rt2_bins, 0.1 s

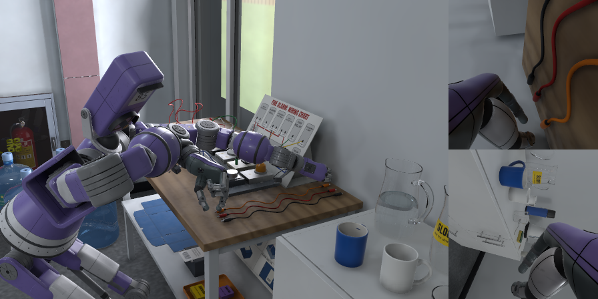R 494 -258 1044, 15 -85 -50, 99 17 0, 6, tips 15 32 124, 16 62 126, 6 43 74, -10 40 66. L 814 396 842, 45 74 -50, -86 51 0, 6, tips 15 -32 124, 15 -63 126, 6 -44 74, -10 -40 66. Base. Camera 660 -1181 1552, -14 92 -36, 99 15 1

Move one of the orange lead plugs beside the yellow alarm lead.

0 128 128 128 128 128 128 239 128 128 128 128 128 128 128 128 128 128 128 128 129 129 123 128 128 128 237 128 128 128 128 128 128 128 128 128 128 128 128 128 128 128
